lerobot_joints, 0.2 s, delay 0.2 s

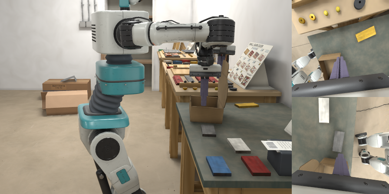R joints 94 44 -102 120 -93 81 8, 380 -161 895, 1 0 -100, -93 37 -1, 0. L joints 90 10 -84 41 -85 96 -80, 598 109 958, -11 -12 -99, 93 -36 -6, 2. Torso joints 366. Base. Camera -199 -1328 1225, 26 94 -23, 96 -26 0
{"right_j1.pos": 94.1, "right_j2.pos": 44.1, "right_j3.pos": -101.8, "right_j4.pos": 120.1, "right_j5.pos": -92.5, "right_j6.pos": 80.8, "right_j7.pos": 7.7, "right_grip.pos": 0, "left_j1.pos": 90.3, "left_j2.pos": 10.0, "left_j3.pos": -84.4, "left_j4.pos": 40.6, "left_j5.pos": -84.7, "left_j6.pos": 95.7, "left_j7.pos": -79.8, "left_grip.pos": 2, "t1.pos": 365.5, "forward.pos": 0.0, "left.pos": 0.0, "turn_left.pos": 0.0}

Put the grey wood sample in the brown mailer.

{"right_j1.pos": 90.9, "right_j2.pos": 51.4, "right_j3.pos": -104.2, "right_j4.pos": 120.2, "right_j5.pos": -96.5, "right_j6.pos": 78.1, "right_j7.pos": 1.7, "right_grip.pos": 31, "left_j1.pos": 90.4, "left_j2.pos": 10.0, "left_j3.pos": -84.4, "left_j4.pos": 40.5, "left_j5.pos": -84.6, "left_j6.pos": 95.8, "left_j7.pos": -79.9, "left_grip.pos": 0, "t1.pos": 365.5, "forward.pos": 0.0, "left.pos": 0.0, "turn_left.pos": 0.0}
